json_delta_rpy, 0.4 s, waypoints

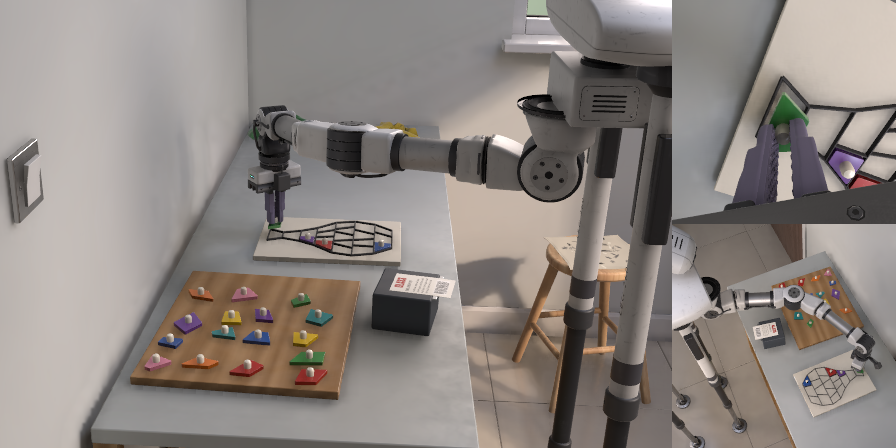R 749 -440 58, 0 0 -100, -83 -56 0, 11. Base. Camera 579 1520 851, 2 -92 -38, -100 -2 2

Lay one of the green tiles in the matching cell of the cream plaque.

{"arm": {"position": {"x": -0.1, "y": -0.3, "z": -6.1}, "rotation": {"roll": -0.1, "pitch": 0.0, "yaw": 0.0}, "grip": 0.06}, "base": {"forward": -0.2, "left": 0.1, "turn_left": 0.0}}
